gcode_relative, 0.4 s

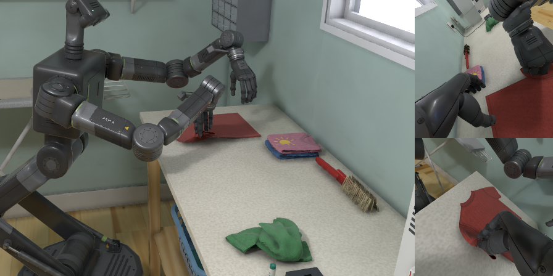R 480 42 910, 1 -2 -100, -37 93 -2, 0, tips 14 35 125, 22 47 125, 4 49 126, -13 47 122, -28 49 109. L 614 175 1010, -1 2 -100, -55 83 2, 70, tips 15 -4 125, 21 -89 125, 4 -89 125, -12 -89 122, -28 -92 108. Base. Camera 677 -1661 1638, -9 91 -40, 99 11 3

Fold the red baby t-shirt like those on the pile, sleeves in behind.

T1 G91 G1 X-8.5 Y15.2 Z16.6 A-1.8 B-0.7 C-1.1 S0.0
T2 G91 G1 X14.5 Y-3.9 Z-19.4 A1.5 B1.1 C-4.9 S69.6
